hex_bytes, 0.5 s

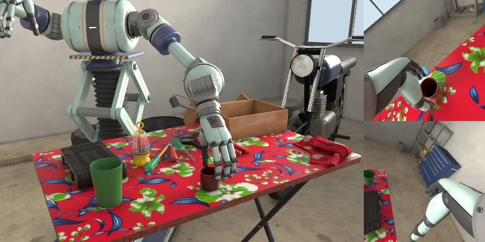R -454 11 958, 0 100 0, -27 0 -96, 96, tips 15 -12 123, 21 106 124, 4 106 125, -13 107 122. L 71 353 761, -1 100 0, -34 0 94, 69, tips 15 -5 124, 21 -89 125, 4 -89 125, -12 -90 122. Camera 1146, -1 28 96, 100 2 0

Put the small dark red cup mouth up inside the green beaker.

8008008008008008000008008008008008008008008008008008008007FE7F581F8008008006787FE79B800800862803800856800801852800
